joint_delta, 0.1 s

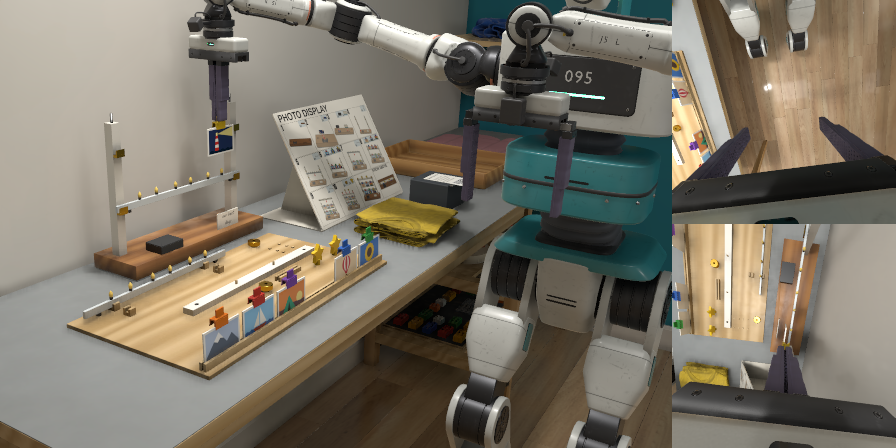R joints 23 105 -19 60 -80 100 -34, 269 -726 283, 0 0 -100, -1 -100 0, 2. L joints 103 11 -86 85 103 -97 76, 440 -5 262, 0 0 -100, 0 100 0, 128. Torso joints 342. Base. Camera 1504 334 574, -81 -49 -31, -53 85 3

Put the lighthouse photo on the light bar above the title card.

R579488360537513432511498 B500500500
